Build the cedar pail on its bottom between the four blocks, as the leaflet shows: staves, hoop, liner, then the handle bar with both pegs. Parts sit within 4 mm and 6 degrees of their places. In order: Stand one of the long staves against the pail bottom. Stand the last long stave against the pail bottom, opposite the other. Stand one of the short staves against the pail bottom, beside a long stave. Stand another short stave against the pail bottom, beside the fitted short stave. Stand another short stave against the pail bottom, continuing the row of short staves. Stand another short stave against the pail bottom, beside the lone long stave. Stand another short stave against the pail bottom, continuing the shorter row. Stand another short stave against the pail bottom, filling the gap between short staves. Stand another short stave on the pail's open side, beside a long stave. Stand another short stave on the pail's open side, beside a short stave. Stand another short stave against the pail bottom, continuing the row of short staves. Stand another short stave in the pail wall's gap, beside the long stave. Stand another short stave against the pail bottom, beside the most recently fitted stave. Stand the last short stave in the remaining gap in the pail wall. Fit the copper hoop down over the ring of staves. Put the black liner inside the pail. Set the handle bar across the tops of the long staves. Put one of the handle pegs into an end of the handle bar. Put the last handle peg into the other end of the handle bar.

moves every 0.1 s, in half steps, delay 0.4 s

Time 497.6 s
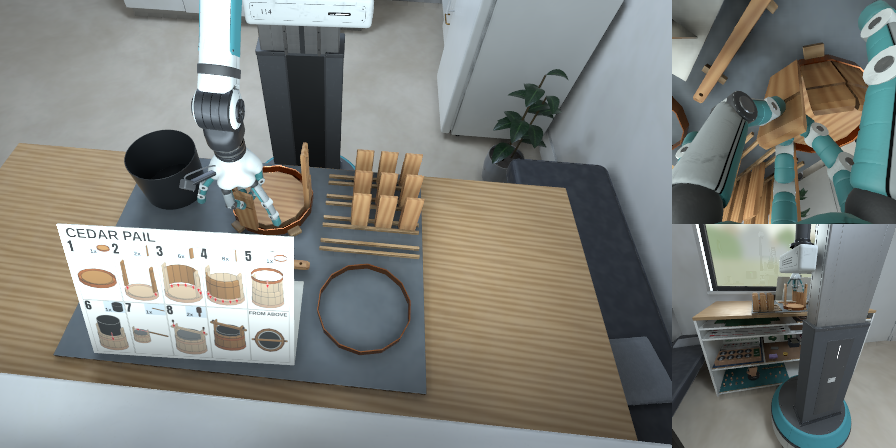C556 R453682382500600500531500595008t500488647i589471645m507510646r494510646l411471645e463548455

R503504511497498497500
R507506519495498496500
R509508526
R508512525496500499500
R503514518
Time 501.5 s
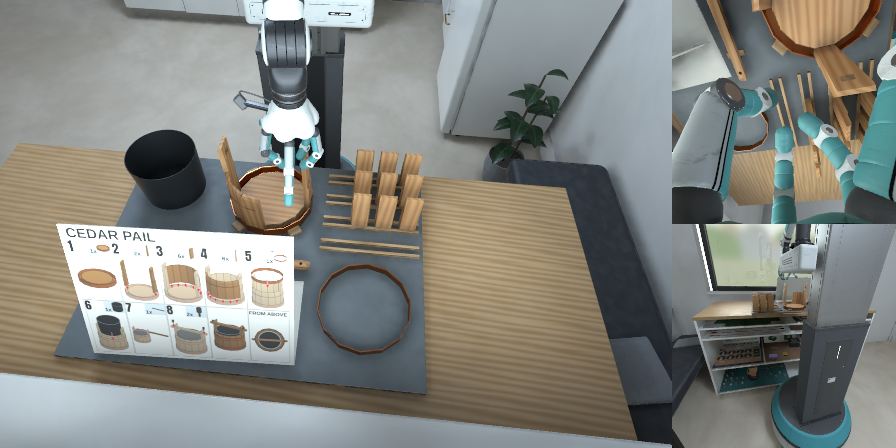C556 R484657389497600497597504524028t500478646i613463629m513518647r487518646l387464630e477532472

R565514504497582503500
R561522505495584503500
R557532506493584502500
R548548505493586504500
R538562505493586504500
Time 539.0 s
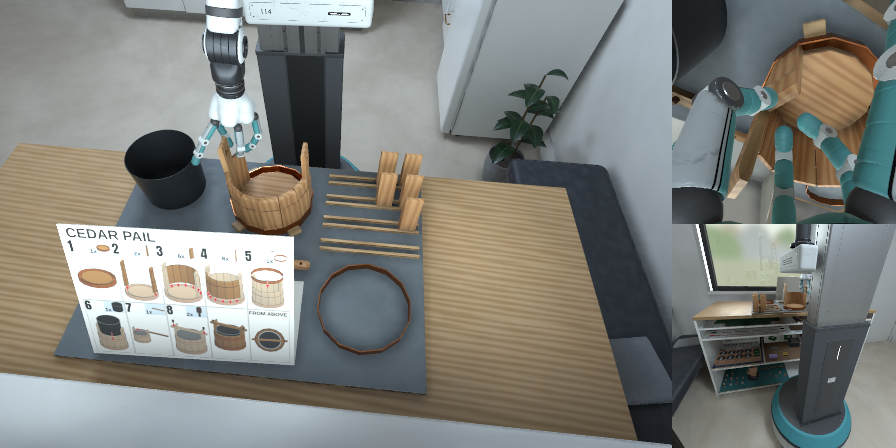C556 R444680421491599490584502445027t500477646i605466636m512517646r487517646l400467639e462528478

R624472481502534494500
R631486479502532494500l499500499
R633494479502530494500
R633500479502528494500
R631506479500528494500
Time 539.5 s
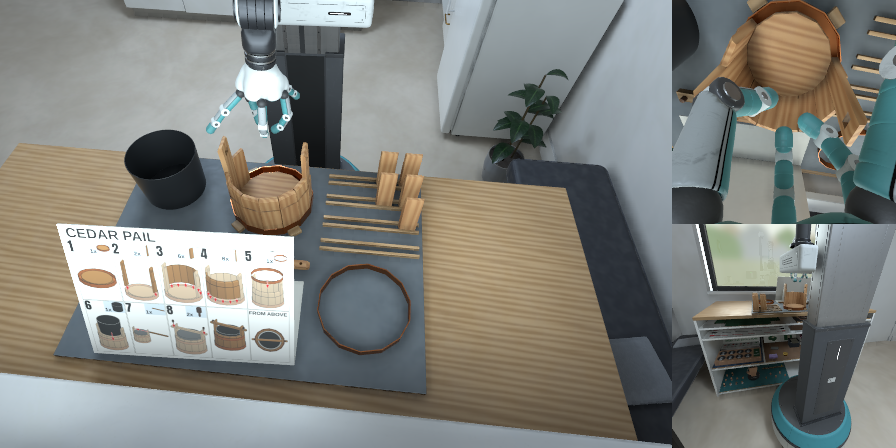C556 R467659418493600493561499421028t500478646i612464630m513518646r487518646l389464630e473521490

R628516480502532492500
R623528483502534492500
R608548485502536494500
R591562486502538494500
R567568490502534494500
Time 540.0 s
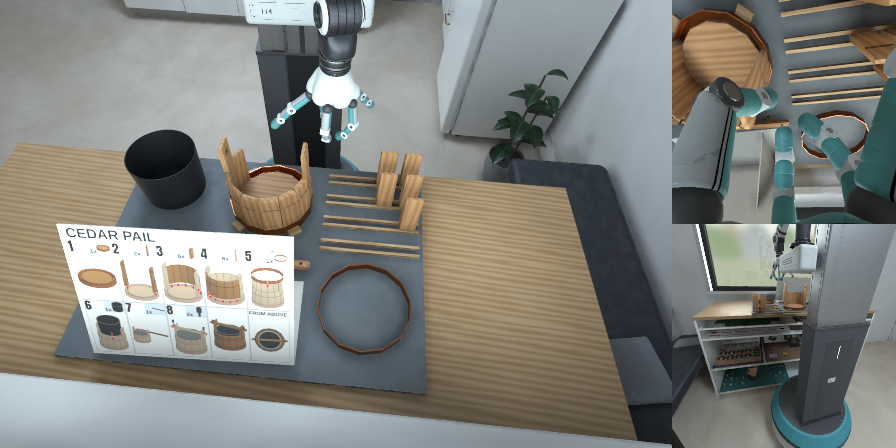C556 R500658412494600496539498408028t500478646i613463629m513518646r487518646l388464629e485525485

R547564495501528496500
R528554497501522496500
R513540499501514496500
R502520501499508498500
hold
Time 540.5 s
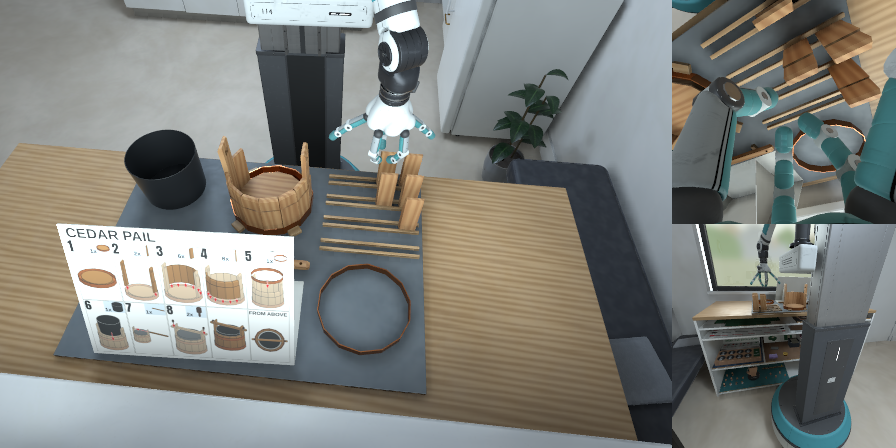C556 R532672408498600499503499400028t500478646i613463629m513518646r487518646l388464629e500537472

hold
R499500502
R499502502t500501500m499499500r501499500
R498512501t500504500m497496500r503496500
R498524501
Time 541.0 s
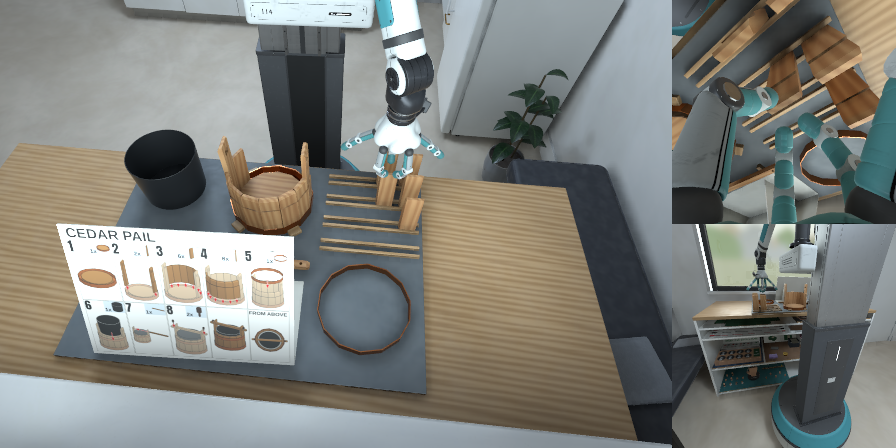C556 R536681407499600500490500400028t500478646i613463629m513518646r487518646l388464629e503542468

R498534501501498498500t500504500m497496500r503496500
R499538502t500504500m497496500r503496500
R498536501500500500500t500504500m497496500r503496500
R497530503t500504500m497496500r503496500
R497516503t500504500m497495500r503496500
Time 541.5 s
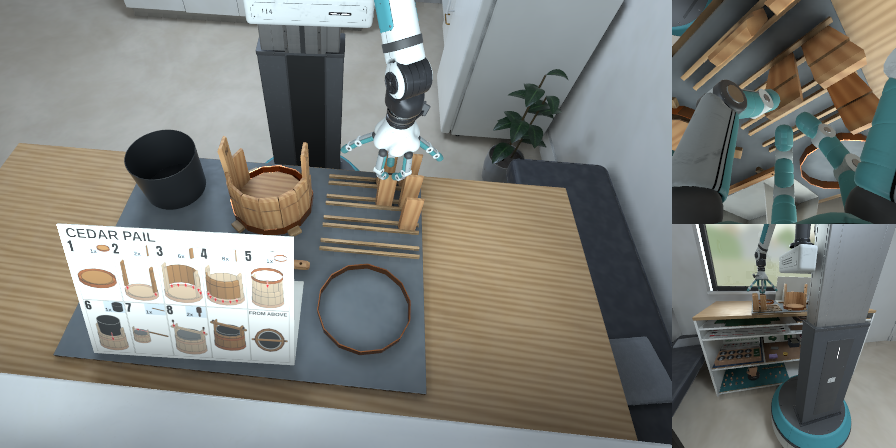C556 R536684407500600500490500400022t500481646i613463629m511515647r489516647l388464629e504544466

Rm497495500r503495500
Rt500501499m499498499r501499499
R499498502t500506496i498500502m497495496r503496496l501500501
Rt500511493i494502505m494492493r506493493l503501503
Rt500514492m493490492r507490493l505502505
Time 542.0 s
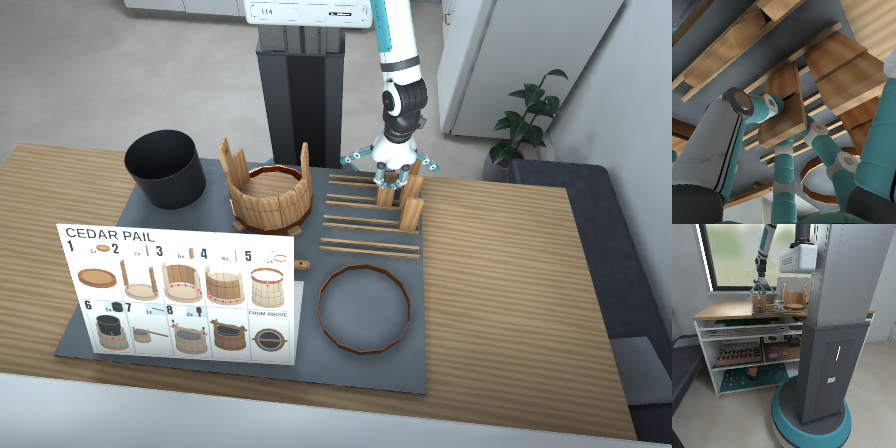C556 R536693407500600501491501400011t500486647i613463629m507511647r492511647l388464629e506549462

R498488501t500513493i494502505l506502505
R497478503t500512493i494502505r506491494l506502505
R497460503500498500500i494502505l506502505
R498440501i494502504l506502504
R499416502500496500500i494502504l506502504
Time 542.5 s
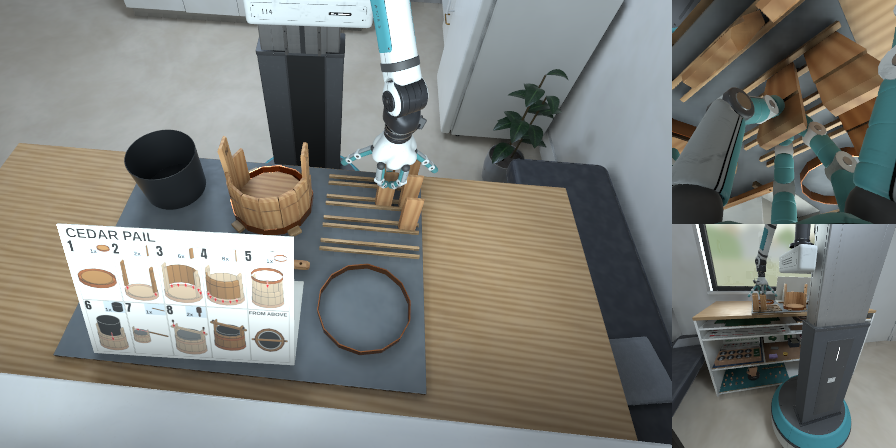C556 R536693407500600501491501400008t500487646i608465633m506509646r493509646l390464631e506550462

R498396501500494500500i494502504l506502504
R493382502500492500500i493502504l507502504
R486374504500490500500
R472378511500488500500m494491494l507502504
R456386515502486501500i497501502l506502503
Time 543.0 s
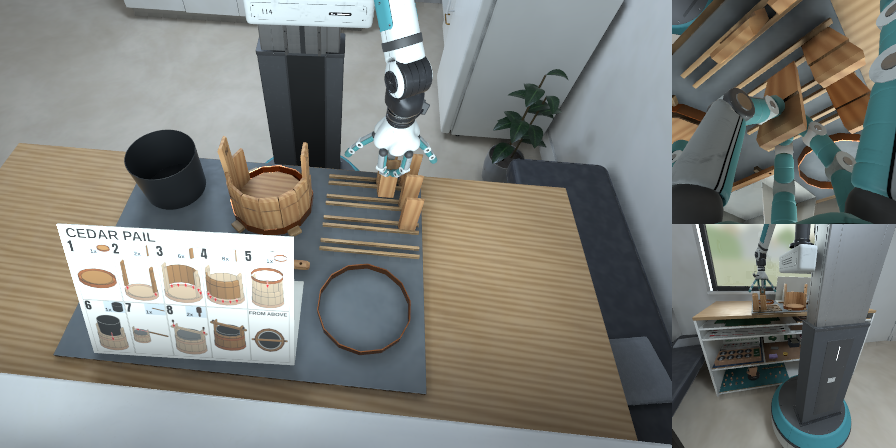C556 R536682407500600500492500400007t500487646i600467639m506509646r493509646l398467638e503542468

R436402521502484501500i497501502
R416422526500484500500
R398444531500484500500i499500500
R386462536502484501500
R377478538501484502500
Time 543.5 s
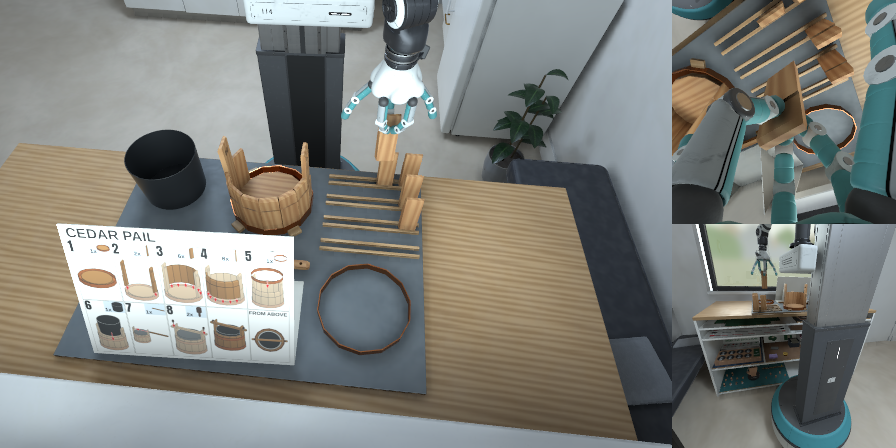C556 R530647409500600500503500400007t500487646i593470644m506509646r493509646l408470644e493527484

R373490539499482502500i499501500
R372498541499482502500
R372504541501484502500
R373512539501484502500
R375522538499482502500
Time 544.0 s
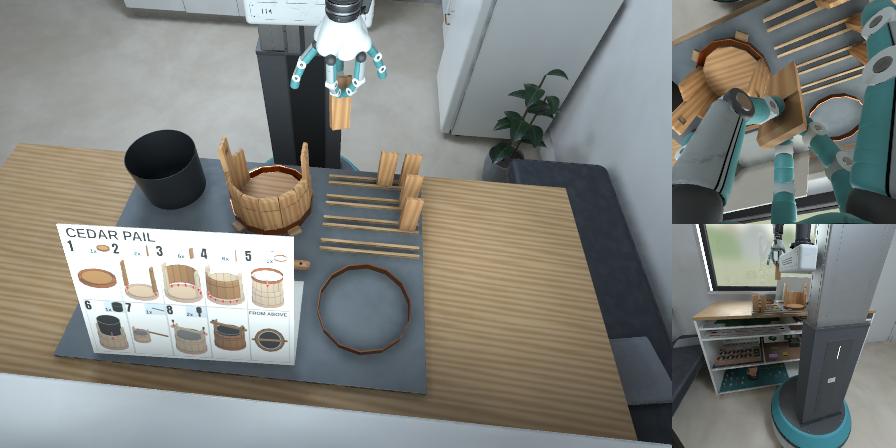C556 R506633416501600500517500402007t500487646i590470645m506509646r493509646l410471645e479518502

R386540535499482502500
R400560530501484502500
R421582523501484502500
R439600518499484502500
R459614513499486502500
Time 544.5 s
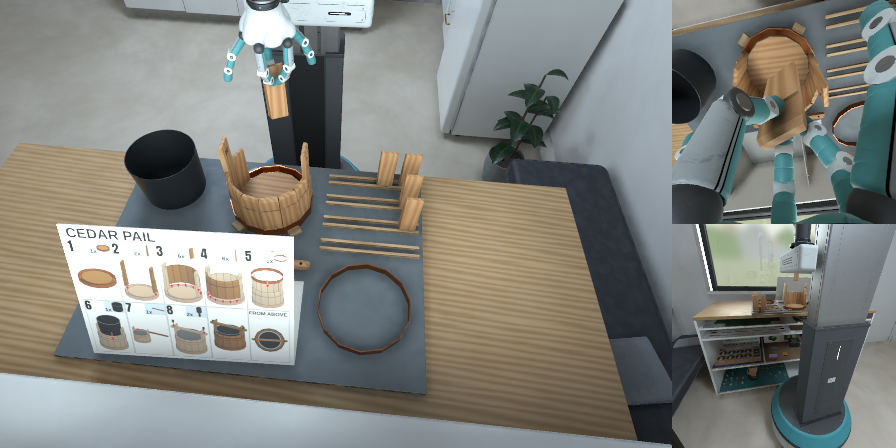C556 R468635427501600500535499406007t500487646i589471645m506509646r493509646l410471645e472515512

R476618510499488502500
R488608505499490502500
R495590503499492502500
R499564502
R499542502498498501500
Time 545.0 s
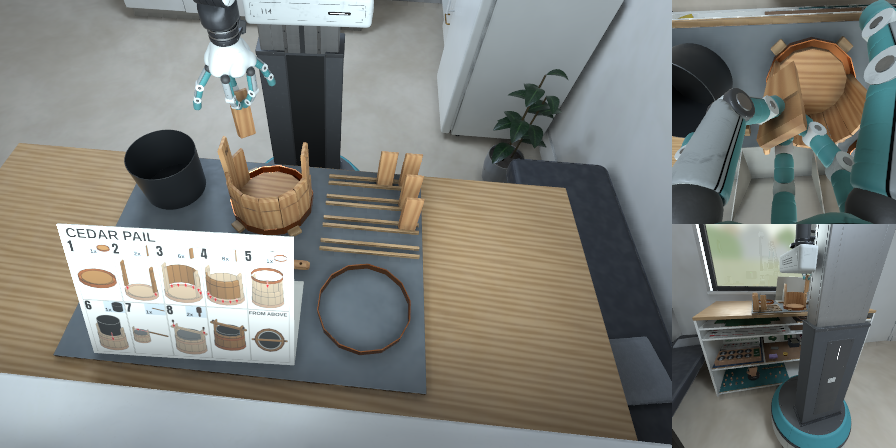C556 R448659433501600500549500413007t500487646i589471645m506509646r493509646l410471645e465519497

R499522504498498499500
hold
hold
hold
R505502495501500502500
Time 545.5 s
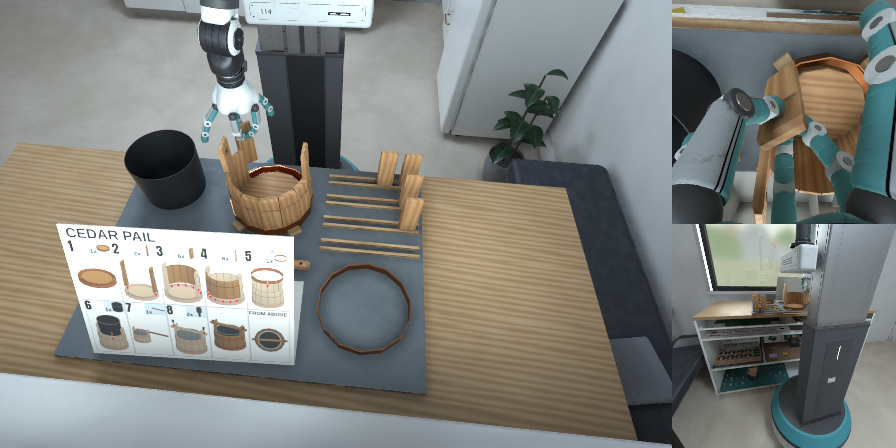C556 R447681433500600500554500416007t500487646i589471645m506509646r493509646l410471645e460528479

R511508491503500503500t500512493m494490494r505491495
R515510485504502501500
R516510480502502501500
R511512484502500501500
R502514492
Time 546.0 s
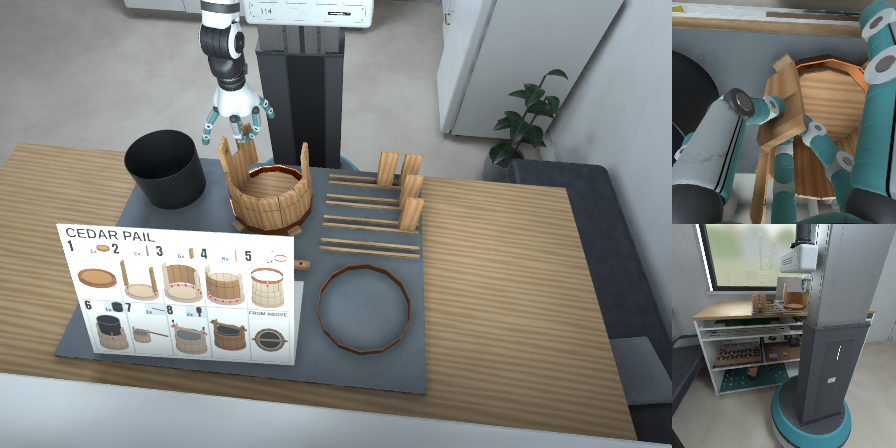C556 R447682433500600500555500416007t500487646i589471645m506509646r493509646l410471645e460529478

R498518499
R498520499
R498522501
R498520501
R499516502
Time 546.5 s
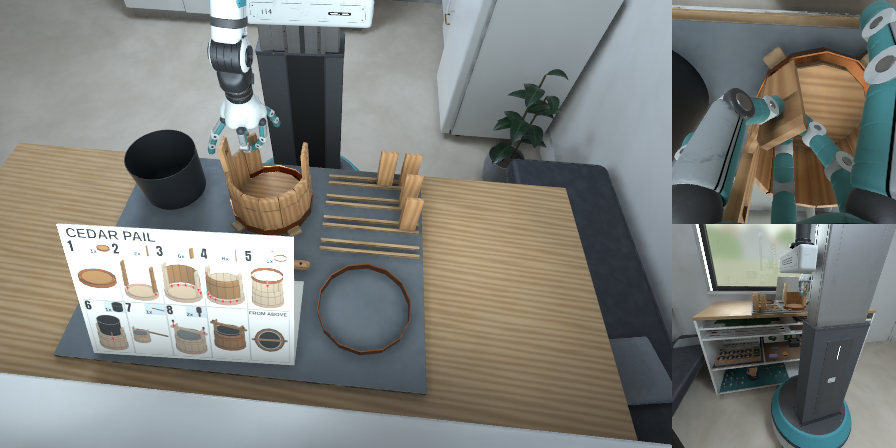C556 R450686429499600503554504416007t500487646i589471645m506509647r493509646l410471645e461532472

R499510502
hold
hold
R499500502t500509495m495492495r504493496
R499502502t500503499m498497499r501498499
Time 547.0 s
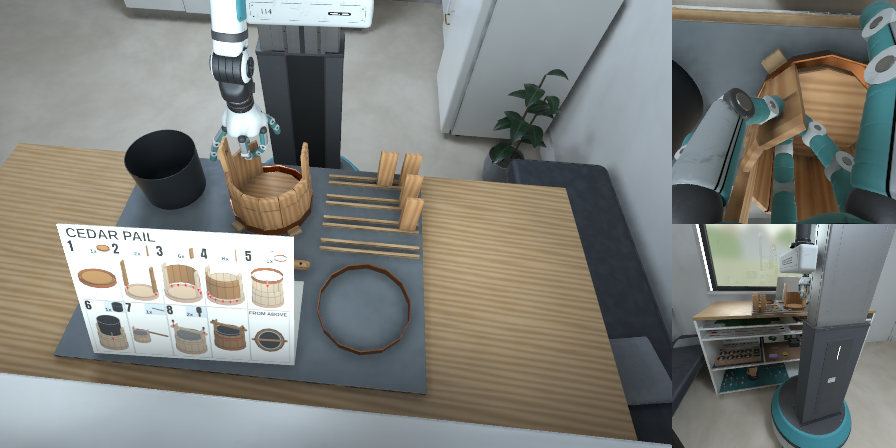C556 R450692428499600503554503416007t500487646i589471645m506509647r493509646l410471645e460536468

R499500502t500499500m500501500r500501500
hold
R499498502t500499499m501501499r499501499
R499496502
R499486504500502500500t500497500m502502500r498502500
R499474502t500493500i508497496m505507500r496506500l492497496
R504454501500506500500t500492500i513496492m505507500r495507500l487496493
R514438502500510500500t500496500i513496492l487496492
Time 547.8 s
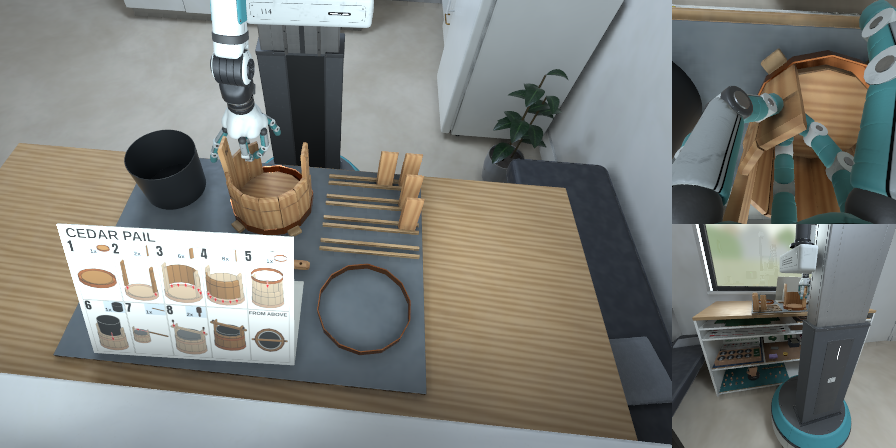C556 R450692428499600503554503416011t500485646i589471645m507511647r492511646l410471645e460537467

R529424500498512499500i513496491r498503501l487496491
R544418500498516499500l489496491
R565422498500518500500i507497494l491497493
R584434497500520500500i506498495
R599452495500520500500l497499498
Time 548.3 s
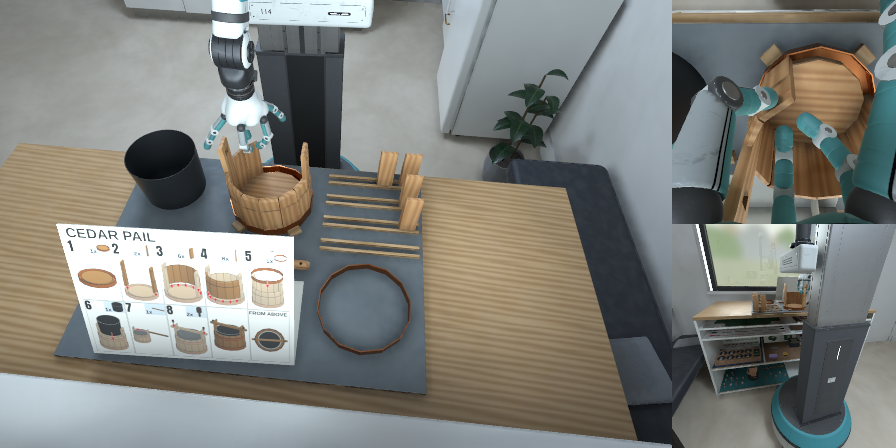C556 R452681428499600503549503413027t500477646i601467638m512517646r487517646l398467638e462531475

R611468496501520498500
R620482494501518498500
R624492493499518498500l499500499
R624500495499518498500
R624504495499518498500l498499498
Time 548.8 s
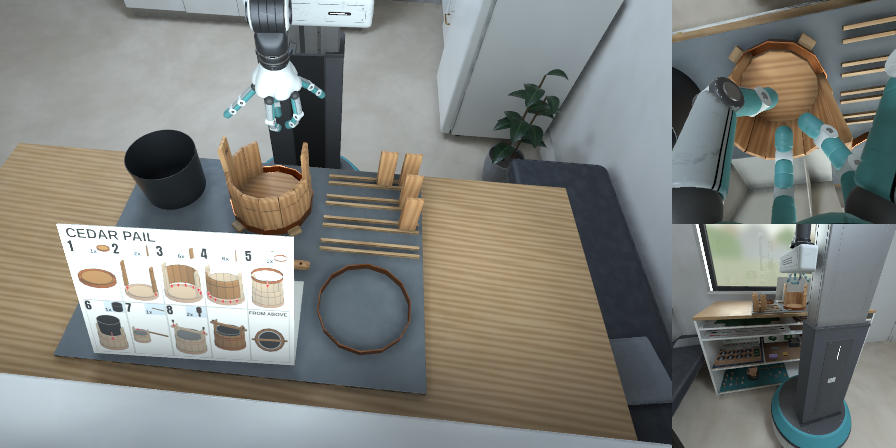C556 R472664427498600502535502406028t500478646i611464630m513518646r487518647l387463629e473522490

R622512495499518498500
R618522494499518498500
R605538496499520498500l499500499
R590552496499522498500
R569556497499522498500
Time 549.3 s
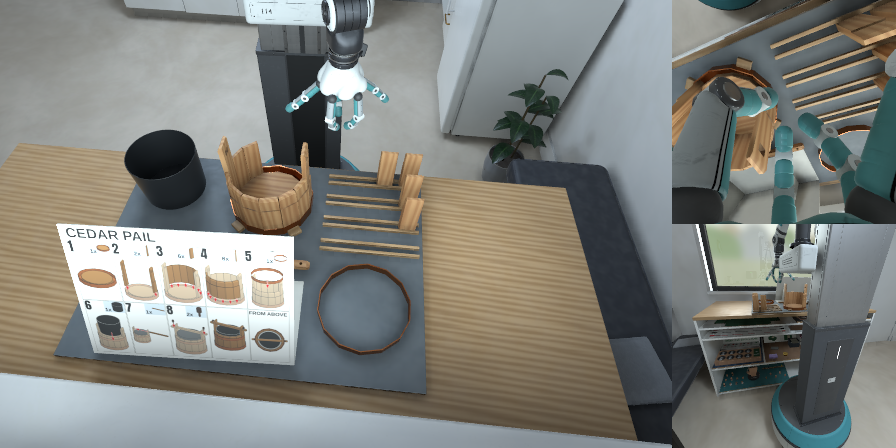C556 R509662426498600501516501401028t500478646i612464629m513518646r487518647l389464631e485523489

R548554499499518498500
R529546500499512498500l498499498
R514536502499508498500
R504520501499506498500
Rl499500499
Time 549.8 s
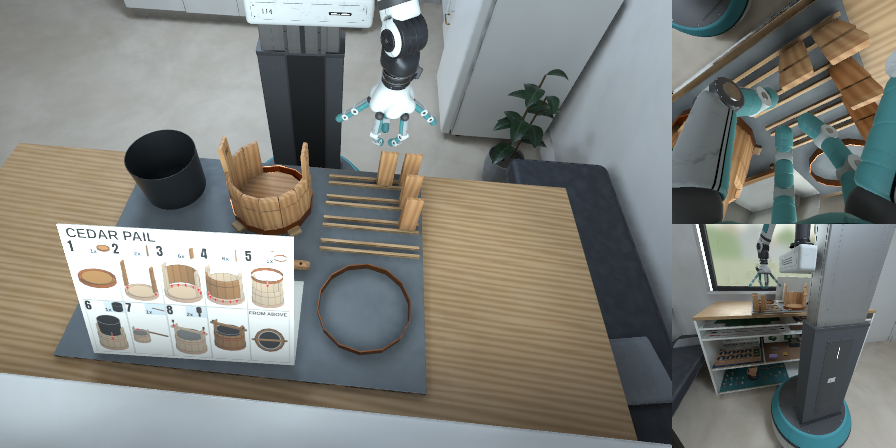C556 R535674425499600501496501400028t500478646i612464629m513518646r487518647l389464631e500531480

hold
hold
R499510502t500503500m498497500r502497499
R498524501t500504500m497496500r503495499
R498536501t500504500r503496500
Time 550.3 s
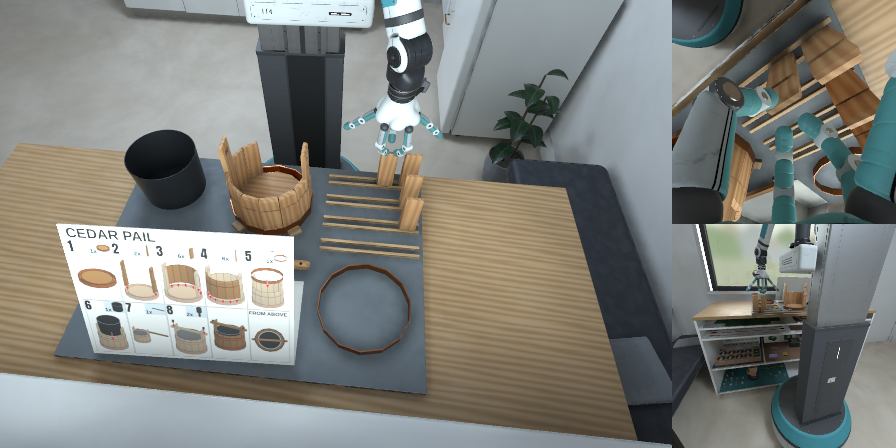C556 R538681424500600500490500400028t500478646i612464629m513518646r487518647l387463629e505536476

R498538501t500504500m497496500r503497500
R497536503t500504500m497496500r503497500
R497530503t500504500m497496500r503496500
R499516502t500504500m497496500r503496500
Rt500504500m497495500r503496500
